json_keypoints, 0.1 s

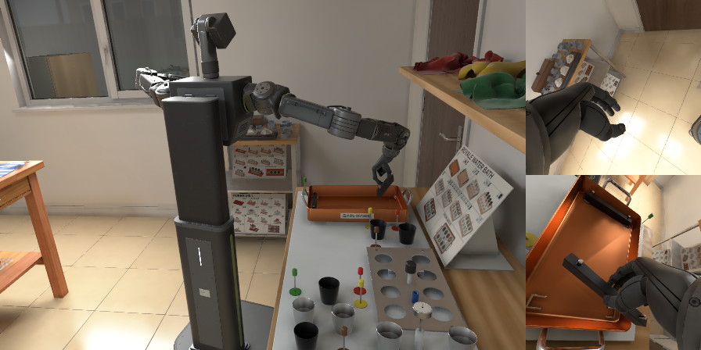R 244 -624 114, -4 -33 -94, 14 93 -33, 12, tips 12 28 104, 20 53 105, 5 52 105, -8 35 47, -18 36 42. L 476 232 256, -29 10 -95, -93 20 30, 21, tips 13 -22 104, 20 -56 106, 5 -56 105, -8 -33 56, -18 -33 50. Base. Camera -1256 -768 709, 86 38 -35, 39 -92 -6
{"right": {"points": [248.4, -584.5, 227.6, 242.0, -638.8, 119.6, 246.3, -609.0, 109.1], "thumb": [12.5, 28.1, 104.1], "index": [19.7, 52.7, 105.1], "middle": [5.0, 52.3, 105.1], "ring": [-8.0, 35.3, 46.7], "little": [-18.4, 35.6, 42.5]}, "left": {"points": [511.1, 219.8, 370.1, 457.1, 236.1, 262.1, 495.7, 227.7, 249.5], "thumb": [12.8, -22.2, 104.1], "index": [20.2, -56.1, 105.6], "middle": [4.9, -56.4, 105.2], "ring": [-8.5, -33.4, 55.9], "little": [-17.6, -33.0, 50.1]}, "base": [0.0, 0.0, 0.000]}

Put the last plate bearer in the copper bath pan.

{"right": {"points": [223.6, -595.9, 213.3, 227.2, -645.5, 103.7, 226.1, -626.7, 97.0], "thumb": [14.5, 41.4, 99.5], "index": [18.7, 45.7, 103.0], "middle": [4.6, 44.4, 101.9], "ring": [-8.1, 34.5, 47.3], "little": [-18.2, 35.6, 42.4]}, "left": {"points": [511.1, 219.9, 369.8, 457.2, 236.2, 261.9, 495.8, 227.8, 249.3], "thumb": [12.5, -21.7, 104.1], "index": [20.2, -56.4, 105.1], "middle": [4.9, -55.9, 105.1], "ring": [-8.5, -33.9, 55.6], "little": [-17.3, -33.1, 50.3]}}
